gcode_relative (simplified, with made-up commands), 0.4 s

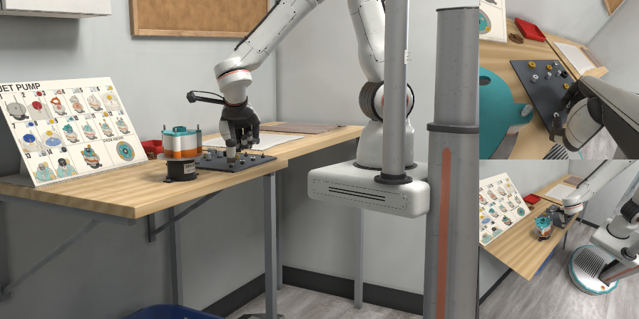R 408 240 870, 2 -3 -100, 66 -75 3, 6, tips 25 46 155, 25 86 156, 9 62 106, -14 57 94, -30 55 84. Base. Camera -777 1357 1174, 71 -68 -18, -70 -72 -2

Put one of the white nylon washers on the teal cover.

G91 G1 X0.2 Y0.0 Z-4.3 A0.0 B0.0 C0.0 S5.4
M100 (thumb) -0.1 1.5 -0.6
M100 (index) -0.2 -0.9 0.1
